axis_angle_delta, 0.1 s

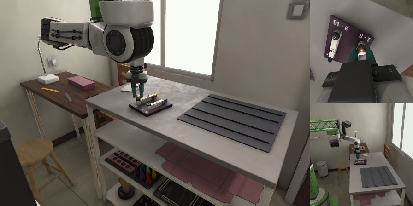R 596 227 918, 0 0 -100, -45 89 0, 27. Base. Camera -81 -412 1321, 71 56 -44, 61 -79 -1

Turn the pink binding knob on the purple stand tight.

position: 0.0 0.0 0.1; rotation: 0.01 -0.02 -1.00 22.9; gripper: 2.3
base: 0.0 0.0 0.0
